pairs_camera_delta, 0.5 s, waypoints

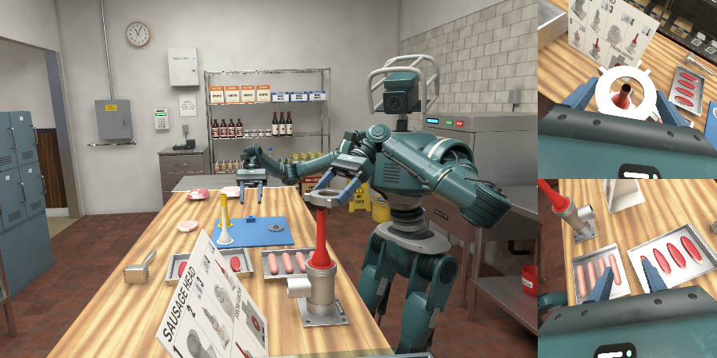R -64 75 1280, -1 84 -54, -100 2 6, 51. L 155 38 933, -67 71 -20, -44 -17 88, 98. Base. Camera 567, -3 -98 -21

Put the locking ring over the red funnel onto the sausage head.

R: position x=+0 y=+0 z=+0 | L: position x=-19 y=+50 z=+1 rotation rx=-0.1 ry=+0.1 rz=+0.2 grip=-10 | base forward=+0 left=+0 turn_left=+0.0
